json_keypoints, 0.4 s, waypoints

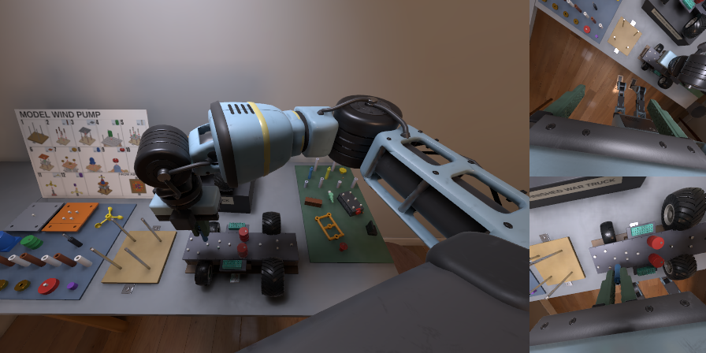R 436 32 157, -1 -1 -100, -33 -94 1, 10. L 367 225 464, 0 0 -100, 0 -100 0, 110. Base. Head -20 45. Camera 189 -28 536, 67 -24 -71, -34 -94 0
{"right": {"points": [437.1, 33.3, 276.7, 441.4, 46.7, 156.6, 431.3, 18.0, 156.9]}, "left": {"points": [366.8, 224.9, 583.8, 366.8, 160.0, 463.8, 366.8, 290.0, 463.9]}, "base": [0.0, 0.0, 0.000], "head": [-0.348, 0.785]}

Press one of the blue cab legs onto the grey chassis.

{"right": {"points": [430.1, 60.4, 251.2, 433.0, 69.4, 131.1, 426.3, 50.6, 131.2]}, "left": {"points": [366.7, 224.9, 583.9, 366.8, 159.9, 463.9, 366.7, 289.9, 463.9]}}
